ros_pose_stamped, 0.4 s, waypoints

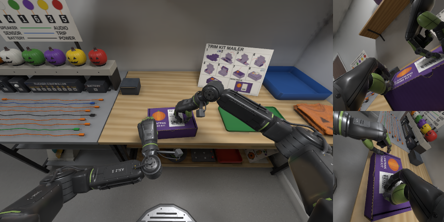R 503 -78 89, -1 -6 -100, 39 92 -6, 8, tips 15 34 125, 23 55 124, 6 60 125, -10 40 66, -22 39 59. L 480 76 95, 78 14 -61, -59 -12 -79, 3, tips 15 -35 123, 15 -63 125, 7 -43 74, -10 -41 66, -21 -39 59. Base. Head 0 46. Camera 99 0 574, 69 0 -72, 1 -100 0
right_pose: {position: {x: 0.5028, y: -0.0776, z: 0.0888}, orientation: {x: 0.199, y: 0.979, z: -0.031, w: 0.003}}
right_gripper: {position: 0.0082}
right_thumb: {thumb_x: 0.0151, thumb_y: 0.0342, thumb_z: 0.1245}
right_index: {index_x: 0.0229, index_y: 0.0553, index_z: 0.1240}
right_middle: {middle_x: 0.0060, middle_y: 0.0595, middle_z: 0.1247}
right_ring: {ring_x: -0.0101, ring_y: 0.0404, ring_z: 0.0656}
right_little: {little_x: -0.0216, little_y: 0.0392, little_z: 0.0591}
left_pose: {position: {x: 0.4800, y: 0.0756, z: 0.0947}, orientation: {x: -0.692, y: 0.570, z: -0.288, w: 0.337}}
left_gripper: {position: 0.0035}
left_thumb: {thumb_x: 0.0152, thumb_y: -0.0346, thumb_z: 0.1231}
left_index: {index_x: 0.0153, index_y: -0.0629, index_z: 0.1251}
left_middle: {middle_x: 0.0067, middle_y: -0.0433, middle_z: 0.0740}
left_ring: {ring_x: -0.0097, ring_y: -0.0406, ring_z: 0.0663}
left_little: {little_x: -0.0214, little_y: -0.0387, little_z: 0.0593}
base: {forward: 0.0000, left: 0.0000, turn_left: 0.000}
head: {pan: 0.006, tilt: 0.804}

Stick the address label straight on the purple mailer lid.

right_pose: {position: {x: 0.4911, y: -0.0802, z: 0.1101}, orientation: {x: 0.198, y: 0.980, z: -0.037, w: -0.003}}
right_gripper: {position: 0.0092}
right_thumb: {thumb_x: 0.0149, thumb_y: 0.0347, thumb_z: 0.1246}
right_index: {index_x: 0.0235, index_y: 0.0592, index_z: 0.1255}
right_middle: {middle_x: 0.0061, middle_y: 0.0597, middle_z: 0.1249}
right_ring: {ring_x: -0.0101, ring_y: 0.0404, ring_z: 0.0657}
right_little: {little_x: -0.0216, little_y: 0.0394, little_z: 0.0583}
left_pose: {position: {x: 0.4818, y: 0.0747, z: 0.1068}, orientation: {x: -0.693, y: 0.575, z: -0.279, w: 0.335}}
left_gripper: {position: 0.0422}
left_thumb: {thumb_x: 0.0155, thumb_y: 0.0039, thumb_z: 0.1244}
left_index: {index_x: 0.0152, index_y: -0.0628, index_z: 0.1250}
left_middle: {middle_x: 0.0066, middle_y: -0.0434, middle_z: 0.0742}
left_ring: {ring_x: -0.0098, ring_y: -0.0406, ring_z: 0.0658}
left_little: {little_x: -0.0211, little_y: -0.0386, little_z: 0.0593}
base: {forward: 0.0000, left: 0.0002, turn_left: 0.000}
head: {pan: 0.005, tilt: 0.804}
